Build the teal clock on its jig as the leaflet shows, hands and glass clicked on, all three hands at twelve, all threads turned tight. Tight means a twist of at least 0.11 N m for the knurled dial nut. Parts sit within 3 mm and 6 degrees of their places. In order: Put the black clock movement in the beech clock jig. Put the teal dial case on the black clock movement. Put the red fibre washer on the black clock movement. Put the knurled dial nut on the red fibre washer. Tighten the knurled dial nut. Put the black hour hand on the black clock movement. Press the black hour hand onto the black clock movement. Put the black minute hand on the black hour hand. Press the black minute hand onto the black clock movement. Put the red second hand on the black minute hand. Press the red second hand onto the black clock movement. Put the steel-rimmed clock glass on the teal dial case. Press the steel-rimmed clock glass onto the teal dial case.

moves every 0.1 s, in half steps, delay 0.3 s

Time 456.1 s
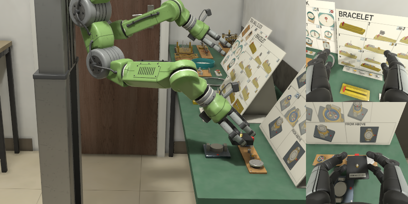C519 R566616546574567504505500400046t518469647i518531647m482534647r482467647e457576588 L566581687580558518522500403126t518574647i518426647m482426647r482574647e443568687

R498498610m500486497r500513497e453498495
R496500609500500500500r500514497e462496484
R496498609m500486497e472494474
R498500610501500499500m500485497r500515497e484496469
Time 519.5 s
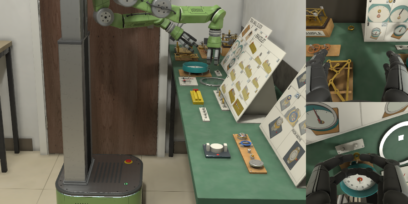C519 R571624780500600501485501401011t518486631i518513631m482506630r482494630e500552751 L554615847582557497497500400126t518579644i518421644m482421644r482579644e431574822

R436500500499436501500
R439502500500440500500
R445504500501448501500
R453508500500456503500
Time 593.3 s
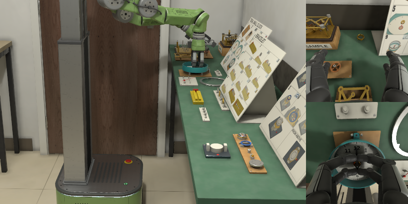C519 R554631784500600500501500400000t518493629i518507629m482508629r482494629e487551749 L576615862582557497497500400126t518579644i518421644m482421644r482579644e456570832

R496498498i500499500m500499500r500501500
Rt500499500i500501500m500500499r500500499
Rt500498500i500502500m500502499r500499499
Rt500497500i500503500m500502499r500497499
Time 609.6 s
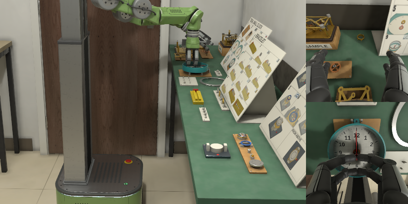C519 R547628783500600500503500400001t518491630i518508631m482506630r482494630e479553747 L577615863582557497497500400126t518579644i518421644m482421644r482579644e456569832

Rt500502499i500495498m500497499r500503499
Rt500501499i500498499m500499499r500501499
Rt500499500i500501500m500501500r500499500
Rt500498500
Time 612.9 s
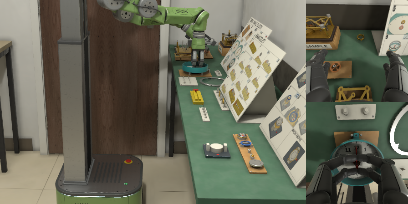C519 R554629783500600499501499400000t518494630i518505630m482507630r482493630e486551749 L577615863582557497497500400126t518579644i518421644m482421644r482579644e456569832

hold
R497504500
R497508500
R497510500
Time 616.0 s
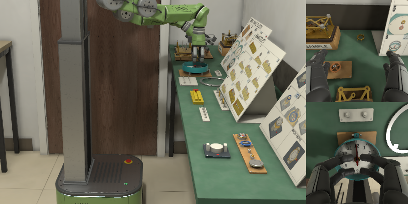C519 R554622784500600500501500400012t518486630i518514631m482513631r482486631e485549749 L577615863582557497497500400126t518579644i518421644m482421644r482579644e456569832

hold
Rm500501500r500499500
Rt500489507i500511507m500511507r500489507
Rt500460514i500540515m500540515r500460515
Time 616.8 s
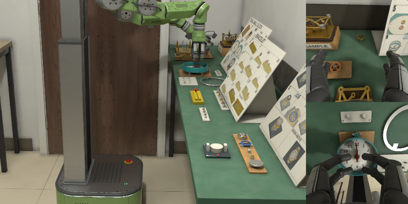C519 R554620783500600499501499400055t518463642i518535643m482535643r482465643e485549749 L577615863582557497497500400126t518579644i518421644m482421644r482579644e456569832

Rt500493494
hold
R499498496501498499500t500503503i500497502m500496502r500504502
R505498482506490489500t500510508i500489506m500489506r500511506
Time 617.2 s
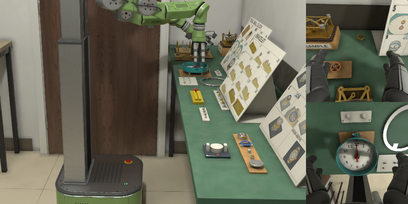C519 R554620783500600499501499400126t518401629i518600631m482599631r482400631e485549749 L577615863582557497497500400126t518579644i518421644m482421644r482579644e456569832

R512498463512478478500t500513510i500487508m500487508r500513508
R518498447519468468500t500512509i500487508m500487508r500513508
R523496437521462461500t500510508i500488508m500489508r500511508
R527496430524458455500t500499500i500497502m500497502r500503502
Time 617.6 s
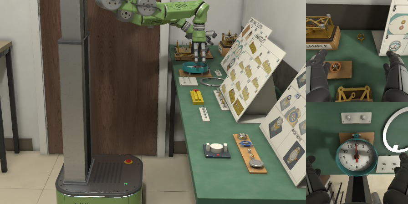C519 R555620781505600502506502400126t518406633i518595633m482594634r482406634e481552745 L577615863582557497497500400126t518579644i518421644m482421644r482579644e456569832

R528498426524454452500t500503501i500492504m500492504r500508504
R531500426525454451500t500502502i500498502m500498502r500502502
R531500426525454451500t500502501i500498501m500498501r500502501
R533500427524454452500t500504502i500495502m500494502r500506502
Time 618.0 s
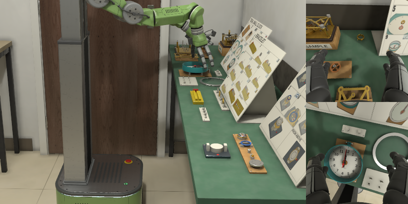C519 R561619769529593523536512407126t518414640i518585640m482584640r482416640e466560734 L577615862582557497496500400126t518579644i518421644m482421644r482579644e456569832

R530500430522456454500t500500499i500501500m500501500r500499500
R525506440519464459500t500503502i500496502m500496502r500504502
R519516454516472468500t500499500i500503499m500504499r500496499
R512524472509482480500t500501501i500498501m500499501r500501501
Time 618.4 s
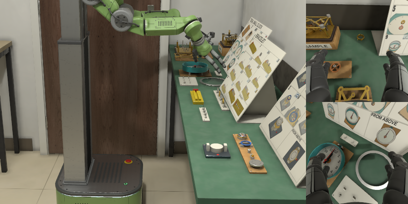C519 R568618754546573551568509427126t518418641i518580642m482579643r482421643e464566728 L577615862582557497497500400126t518579644i518421644m482421644r482579644e456569832

R505528487502492490500i500502500m500502499r500498499
R499520499500498497500i500501500
hold
hold
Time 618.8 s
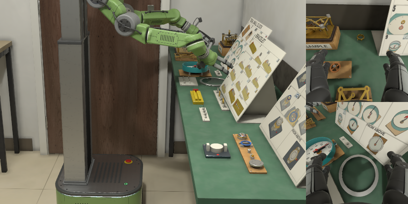C519 R572622746548558566581501441126t518419642i518580642m482580643r482420643e470568725 L577615862582557497497500400126t518579644i518421644m482421644r482579644e456569832

hold
Rt500499500
hold
hold
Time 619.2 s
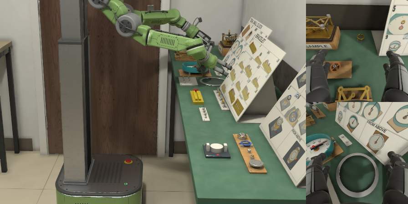C519 R572623746548558566581500441126t518419642i518582642m482581642r482419642e470569725 L577615862582557497497500400126t518579644i518421644m482421644r482579644e456569832

R497516500
R497532500
R499536501
R500530500
R497522500
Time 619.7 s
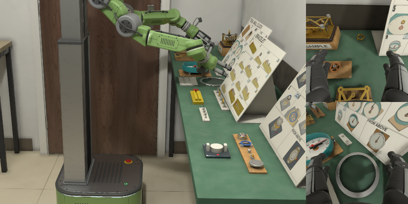C519 R572628746548558566581500441126t518418642i518582642m482581642r482419642e471569724 L577615862582557497497500400126t518579644i518421644m482421644r482579644e456569832

R499514499t500504502i500497502m500499501r500501501
R497508500t500509504i500491504m500493504r500507504
R499504501t500512504i500487504m500489504r500511504
Rt500510503m500488504r500512504
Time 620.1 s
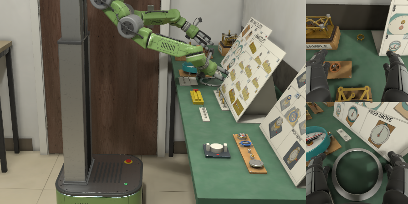C519 R572632746548558566581500441126t518419642i518581643m482581642r482419642e472570724 L577615862582557497497500400126t518579644i518421644m482421644r482579644e456569832

R497502500r500510502
Rm500496502r500504502
Rt500494499i500493502m500489504r500511504
R497504500500500500500t500506502i500473504m500469507r500531507
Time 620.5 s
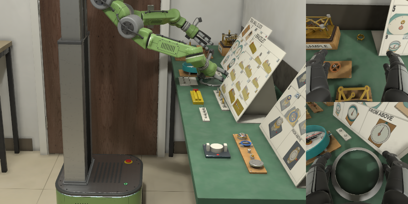C519 R572632746548558566581500441122t518431647i518569646m482575645r482425645e472570724 L577615862582557497497500400126t518579644i518421644m482421644r482579644e456569832

Rt500521504i500454502m500449505r500551505
Rt500526504i500455498m500445503r500556503
Rt500515502i500475498m500452504r500549504
Rt500485496i500538497m500495500r500507501
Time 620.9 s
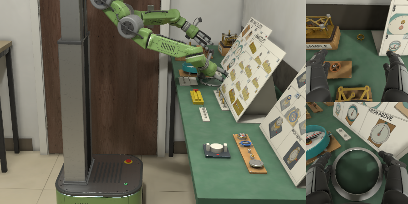C519 R572632746548558566581500441094t518437649i518547650m482573646r482426645e472570724 L577615862582557497497500400126t518579644i518421644m482421644r482579644e456569832

Rm500494501r500508502
Rt500483496i500540497m500492501r500509502
Rm500490502r500510502
Rm500489503r500512503
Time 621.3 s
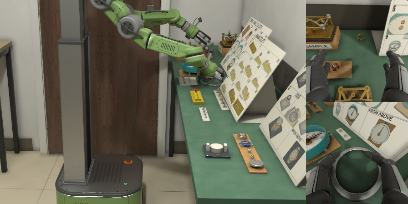C519 R573632746548558566581500441098t518438648i518552650m482574645r482426645e472570724 L577615862582557497497500400126t518579644i518421644m482421644r482579644e456569832

Rm500487503r500513503
R497500500m500486504r500514504
R497480500m500485504r500515504
R496454501m500483504r500516504
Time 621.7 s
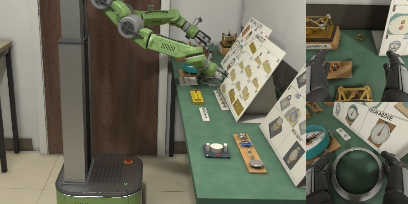C519 R573632746548558566581500441120t518432646i518568647m482574644r482426644e472570724 L577615862582557497497500400126t518579644i518421644m482421644r482579644e456569832

R490432515m500482505r500518505
R479430536m500481505r500519505
R466446560m500480505r500520505
R459466578m500479506r500521505
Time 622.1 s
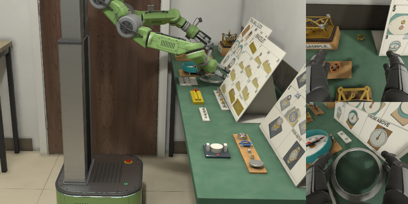C519 R572625747548558566581500441120t518432646i518568647m482574644r482426644e469569725 L577615862582557497497500400126t518579644i518421644m482421644r482579644e456569832

R454486588m500477506r500522506
R454496588m500476506r500523506
R456500581m500475506r500524506
R460500571m500474506r500526506
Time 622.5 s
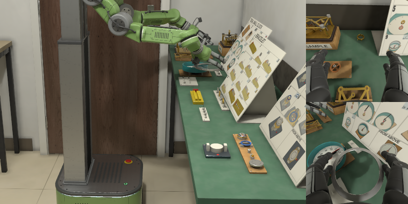C519 R564617762548558565581500441120t518432646i518568647m482574644r482427644e458568729 L577615862582557497497500400126t518579644i518421644m482421644r482579644e456569832

R465498562r500527506
R469498552m500472506r500528506
R477500539m500471506r500529506
R484502527m500470506r500530506
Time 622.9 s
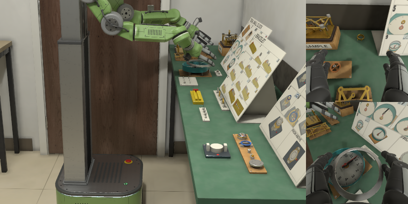C519 R556617778548558566581500441120t518432646i518568647m482573645r482426645e450568730 L577615862582557497497500400126t518579644i518421644m482421644r482579644e456569832

R491502514m500469506r500531506
Rm500468506r500532506
Rm500467506r500533506
Rm500466506r500534506
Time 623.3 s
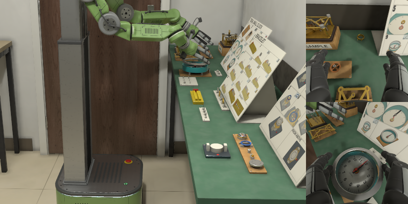C519 R553617785548558566581500441120t518432646i518568647m482573645r482427645e448568730 L577615862582557497497500400126t518579644i518421644m482421644r482579644e456569832

Rm500465505r500535505
Rm500464505r500536505
Rm500463505r500537505
Rm500462505r500538505
Rm500461505r500539505
Rm500460505r500540505
R497500500m500459505r500541505
R497502500503500497500m500458505r500542505
R496506498504500496500m500457505r500543505
R497508497m500456504r500544504
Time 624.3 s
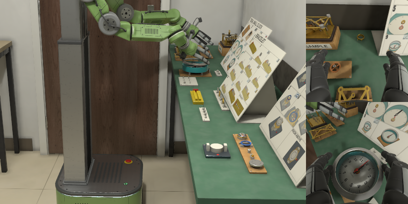C519 R553617785548558566581500441120t518432646i518568647m482573645r482427645e448568730 L577615862582557497497500400126t518579644i518421644m482421644r482579644e456569832

R497510497503500497500m500455504r500545504
R497510500r500546504
R497510500m500454504
R497510500r500547504
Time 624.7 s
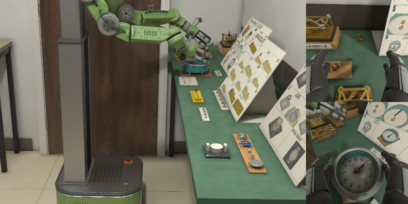C519 R552620784550555568581500441120t518432646i518568647m482573645r482427645e447569730 L577615862582557497497500400126t518579644i518421644m482421644r482579644e456569832

R499508499m500453504
R499504499m500452504r500548504
hold
hold
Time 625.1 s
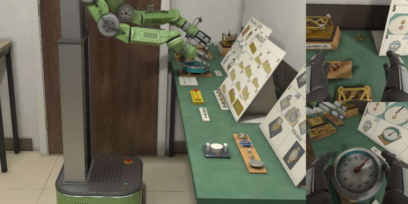C519 R552621784550555568581500441120t518432646i518568647m482573645r482427645e447570730 L577615862582557497497500400126t518579644i518421644m482421644r482579644e456569832

Rt500494500i500506500m500458508r500542508
R497500500t500489497i500512497m500465508r500535508
Rt500488496i500513496m500469508r500531508
Ri500508496m500471506r500530506
Rm500473506r500528506
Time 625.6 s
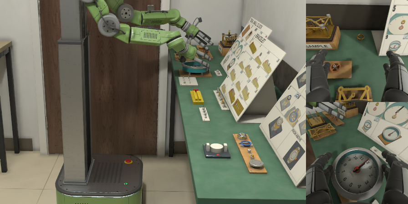C519 R552621784550555568581500441126t518426646i518573646m482573646r482427646e447570730 L577615862582557497497500400126t518579644i518421644m482421644r482579644e456569832

Rm500474506r500526506
Rm500476506r500524506
Rm500478505r500523505
Rm500479505r500521505
Rm500481504r500519505
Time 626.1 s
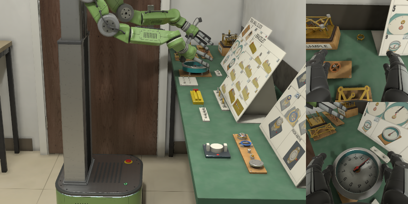C519 R552621784550555568581500441126t518419642i518581642m482574646r482426646e447570730 L577615862582557497497500400126t518579644i518421644m482421644r482579644e456569832

Rm500483504r500518504
Rm500484504r500516504
Rm500486503r500514503
Rm500487503r500513503
Rm500489503r500511503
Rm500491503r500510503
Rm500492503r500508503
Rm500493502r500506502
Rm500495502r500505502
Rm500496502r500504502
Rm500497501r500502501
Rm500498501r500501501
Rm500499500r500499500
Rm500501500r500499500
Rm500502500r500498499
Rm500503499r500497498
Rm500504498r500495498
Rm500504498r500496498
hold
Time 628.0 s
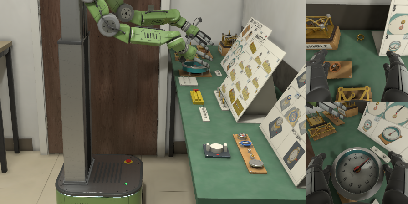C519 R552622784549555568581500441126t518419642i518581642m482577645r482423645e447570730 L577615862582557497497500400126t518579644i518421644m482421644r482579644e456569832

Rr500499499
hold
hold
R499486499t500503501i500499500m500497501r500501500
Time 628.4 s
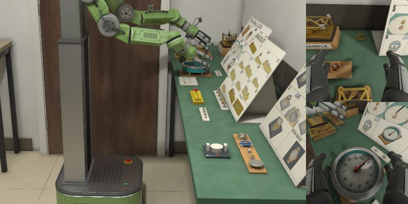C519 R552622784550555568581500441126t518419642i518581642m482581643r482419642e447570730 L577615862582557497497500400126t518579644i518421644m482421644r482579644e456569832

R500476500t500508504i500491504m500489505r500510504
R499480501t500506503i500496502m500495503r500503502
R497490500t500509503i500492504m500492503r500507504
Rt500508501i500491502m500492501r500509502
Ri500491502m500488501r500509502
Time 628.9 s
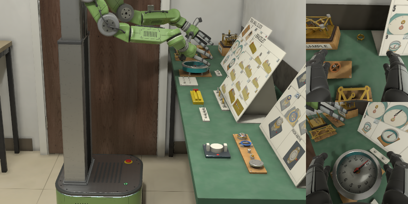C519 R552618785550555567581500441126t518425646i518576645m482574646r482424645e447569730 L577615862582557497497500400126t518579644i518421644m482421644r482579644e456569832

Rt500504500i500493501m500495500
R497502500i500495500m500496500r500505500
Rt500502500i500495500
R497502500t500502500r500504500
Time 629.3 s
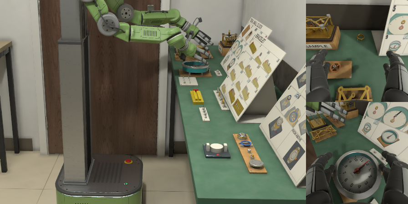C519 R552618784550555568581500441118t518433647i518567647m482564647r482433647e447569730 L577615862582557497497500400126t518579644i518421644m482421644r482579644e456569832

Rt500503500
Rt500509502i500485502m500486502r500515502
Rt500521502i500468501m500468501r500532501
Rt500501500i500498500m500498500r500503500
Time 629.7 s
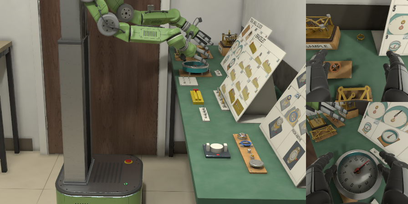C519 R552619785550555568581500441111t518436647i518562647m482563647r482437647e446569730 L577615862582557497497500400126t518579644i518421644m482421644r482579644e456569832

R499500499t500494498i500512498m500511498r500489498
Rt500488498m500522497r500477497
Rm500511498r500481497
R497504500m500505499r500486497
